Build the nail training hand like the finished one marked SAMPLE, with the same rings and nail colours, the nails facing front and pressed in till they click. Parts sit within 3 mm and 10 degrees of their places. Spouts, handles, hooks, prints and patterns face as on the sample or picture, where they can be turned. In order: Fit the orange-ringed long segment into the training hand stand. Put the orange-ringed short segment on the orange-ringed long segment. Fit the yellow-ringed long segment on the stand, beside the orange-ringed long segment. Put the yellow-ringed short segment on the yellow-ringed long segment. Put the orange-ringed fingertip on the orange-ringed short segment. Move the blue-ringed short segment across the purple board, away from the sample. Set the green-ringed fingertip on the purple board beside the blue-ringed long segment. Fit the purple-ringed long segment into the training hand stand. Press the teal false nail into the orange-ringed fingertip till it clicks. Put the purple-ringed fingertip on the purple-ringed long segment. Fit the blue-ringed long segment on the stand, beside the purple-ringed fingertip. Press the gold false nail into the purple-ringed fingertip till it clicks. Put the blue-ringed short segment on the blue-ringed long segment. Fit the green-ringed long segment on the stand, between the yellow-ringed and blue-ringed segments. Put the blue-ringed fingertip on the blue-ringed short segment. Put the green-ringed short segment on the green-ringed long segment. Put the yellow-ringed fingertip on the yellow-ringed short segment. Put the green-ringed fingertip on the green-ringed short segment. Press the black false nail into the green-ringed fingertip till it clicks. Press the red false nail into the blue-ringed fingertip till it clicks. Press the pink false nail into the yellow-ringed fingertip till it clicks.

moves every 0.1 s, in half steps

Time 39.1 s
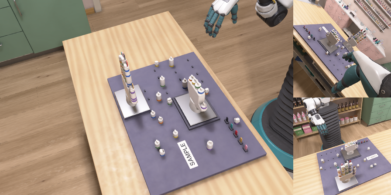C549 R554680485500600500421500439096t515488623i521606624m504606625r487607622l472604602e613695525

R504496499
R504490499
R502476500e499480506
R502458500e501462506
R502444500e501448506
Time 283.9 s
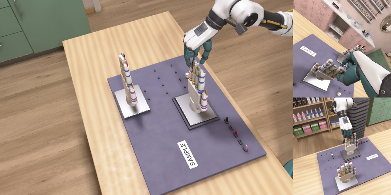C549 R522673432497600500405497469015t515526624i515568626m507544572r490540563l479539558e616661456

R502470500r500500502
R502452502t500501500m500500502r500500502l500500501
R502450516m500500501r500500502
R501466536
R497490564
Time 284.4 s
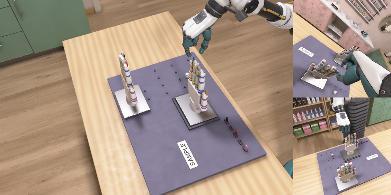C549 R522665437497600500405497469014t515527624i515568626m506543574r490540565l479539560e614657459

R494512586
R494528600
R495540598500500500500
R494556588
R496572574500500498500
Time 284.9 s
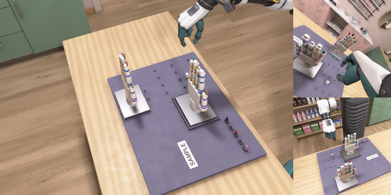C549 R519676462498600500405498469014t515527624i515568626m506543574r490540565l479539560e619651477

R498586556
R498596542
R500604528500498500500
R501608518
R501608508502500498500
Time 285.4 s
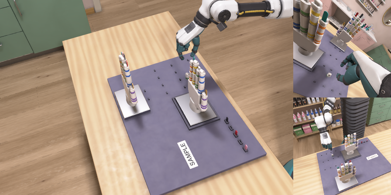C549 R519703471499600499405499468014t515527624i515568626m506543574r490540565l479539560e622656476

R502600502
R503580496
R504558499
R504530499
hold
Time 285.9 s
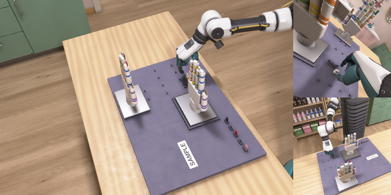C549 R518720471500600500405500468014t515527624i515568626m506543574r490540565l479539560e620660468

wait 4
R504494499
hold
hold
hold
R504506499
R506516499500502500500
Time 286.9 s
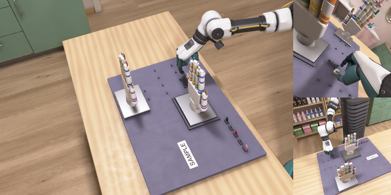C549 R519721471500600500405500469014t515527624i515568626m506543574r490540565l479539560e619660467

R504522499
R504522499
R504516499
R504510499
R504502499
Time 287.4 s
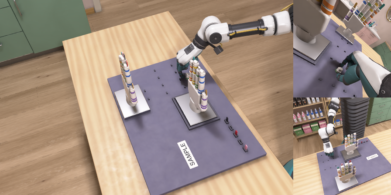C549 R519727471500600500405500469014t515527624i515568626m506543574r490540565l479539560e618660464

hold
hold
Rt500505500i500494500
hold
Rt500505500i500493500
Rt500505500i500493500
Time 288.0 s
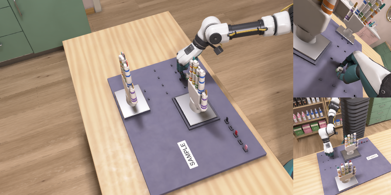C549 R519727471500600500405500469006t515532624i515562626m506543574r490540565l479539560e618660464

Rt500504500i501493500
Rt500503499i501495498
Rt501510496i502488495m500500498r500500499l500501498
Rt502518493i503482492m500500497r500500497l501500497
R504482499t502521492i503481492m500500497l501500497
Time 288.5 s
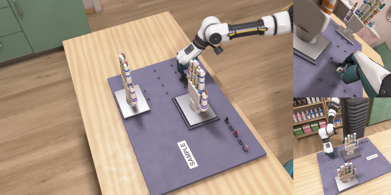C549 R519727471500600500405500469003t515533624i516558625m506544572r490540564l479539557e618660464

R504462499i503482493m500500497r500500497l501500497
R506434499t502520493m500500497r500500497
R506410497m500500497l500500498
R509396493m500500497r499500497l500500498
R512392488500500502500
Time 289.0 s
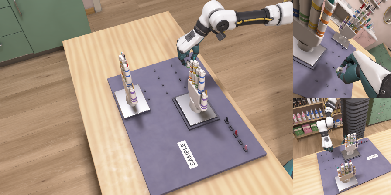C549 R519707471500600500405500469003t515533624i516558625m506544568r490540559l479539554e622659473

R517394480m500500497r500501497l500501498
R520394472
R528400459m500500497r500501498l500501498
R536410446500500502500
R539422435m500501498r499501499l500501499
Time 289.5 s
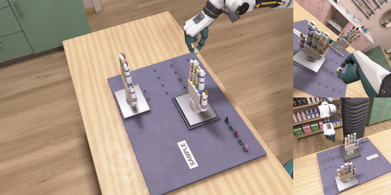C549 R526683461498600501405498470003t515533624i516558625m506544564r490541557l478541551e626652485

R536428428
R525430421
R512430417500500500500
R496432415500500502500t503519493m500500499r500501499
R483436415
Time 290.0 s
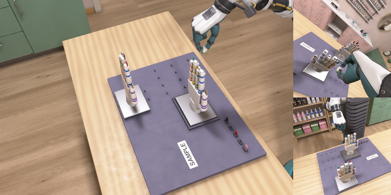C549 R529665441496600500405497470004t515533624i516558625m506545563r490542556l478541551e621656474

R479452418
R480474429
R485502447
R492526473
R497530490
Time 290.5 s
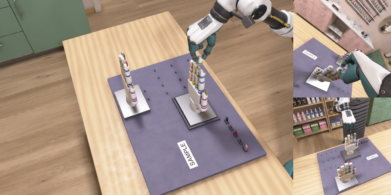C549 R524665427497600501405497470004t515533624i516559625m506545563r490543556l478541551e613660451

R502516498502500502500
hold
hold
hold
hold
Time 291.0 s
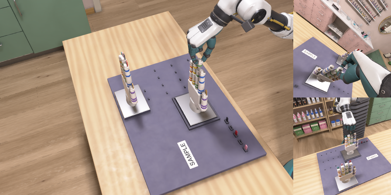C549 R524666427496600501405497470004t515533624i516559625m506545563r490543556l478541551e614661451

hold
R502498500
hold
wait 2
R503498496498500500500
R503500496498500498500
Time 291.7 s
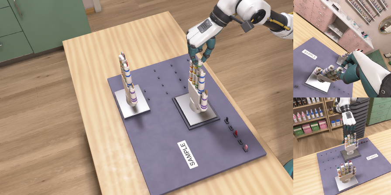C549 R524667427496600501405497470004t515533624i516559625m506545563r490543556l478541551e614661451

R502502498498500498500
R504504499
R504506501
R502506500500500500500
R502506500
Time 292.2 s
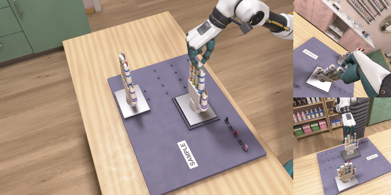C549 R524668427497600500405497470004t515533624i516559625m506545563r490543556l478541551e614661451

R502508498500498498500
R502512498
R502512498
R504514499
R504514499
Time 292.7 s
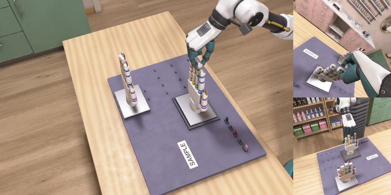C549 R524670427498600500405498469003t515534624i516559625m506545563r490543556l478541551e615662451

R502496498500500500500
hold
hold
hold
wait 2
Rt502521493i504478491
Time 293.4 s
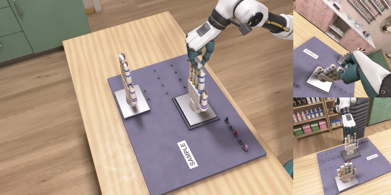C549 R524670427498600500405498469004t515534624i516559625m506545563r490543556l478541551e615662451

Rt503524491i505475489
Rt503525490i505474488
R504498499
R504500499
R504502499
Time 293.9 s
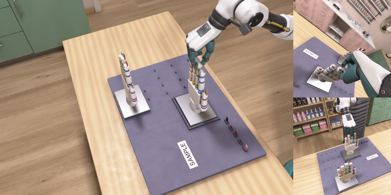C549 R524670427498600500405498469003t515534624i516559625m506545562r490543556l478541551e615662452

R504506499
R504510499500500498500
R504514499
R504518499
R504520499
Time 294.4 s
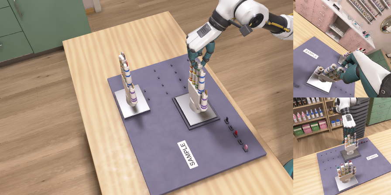C549 R524671426497600500405497469003t515534624i516559625m506545562r490543556l478541551e615662452

R504522499
R500496498500500500500
R500492498
R500490498500500500500
hold
